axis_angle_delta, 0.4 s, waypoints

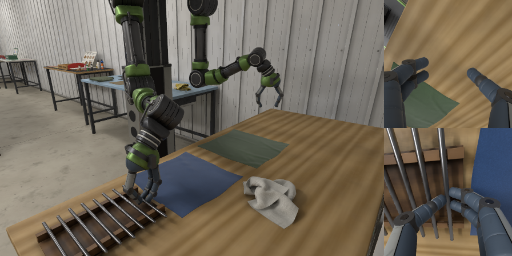R 509 -508 889, -1 -10 -99, 0 99 -10, 3, tips 0 -11 144, 12 10 146, -12 9 146. L 450 297 983, 0 0 -100, 82 57 0, 60, tips 0 39 146, 12 -38 147, -12 -38 147. Base. Camera 980 -808 1279, -65 68 -34, 73 69 -1

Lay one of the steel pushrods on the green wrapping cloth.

right position: 0.1 0.5 1.8; rotation: 0.02 0.05 1.00 1.0; gripper: 0.0; thumb: 0.0 1.0 -0.4; index: 0.0 -0.8 -0.3; middle: 0.0 -0.8 -0.3
left position: 0.0 0.0 0.0; thumb: 0.0 0.0 0.0; index: 0.0 0.0 0.0; middle: 0.0 0.0 0.0
base: 0.0 0.0 0.0
